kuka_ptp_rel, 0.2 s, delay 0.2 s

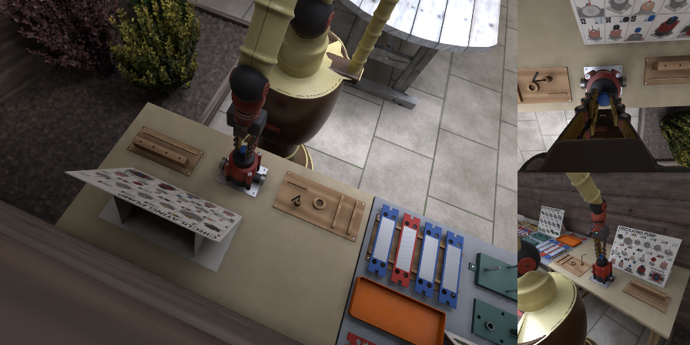R joints 4 -8 37 115 0 35 -4, 424 -25 996, 0 0 -100, 0 -100 0, 24. Torso joints 257. Base. Camera 827 124 1756, -41 -9 -91, -39 92 8

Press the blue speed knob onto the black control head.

PTP_REL {A1 0.05, A2 0.24, A3 0.31, A4 -0.02, A5 0.00, A6 -0.54, A7 -0.05}
GRIP(0.2)
